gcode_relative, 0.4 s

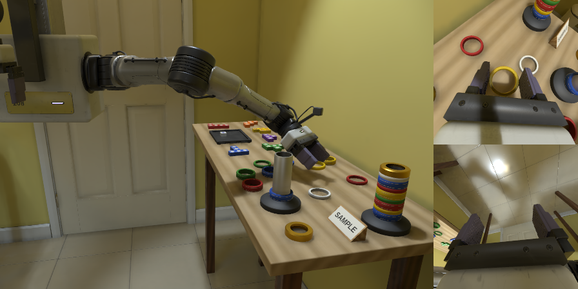R 441 84 275, 0 0 -100, 0 -100 0, 94. L 268 842 68, 60 56 -57, 68 -74 0, 57. Base. Camera 1143 534 394, -95 3 -31, 3 100 1

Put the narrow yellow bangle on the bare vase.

T2 G91 G1 X47.6 Y-43.4 Z62.9 A0.0 B0.1 C-5.8 S50.0
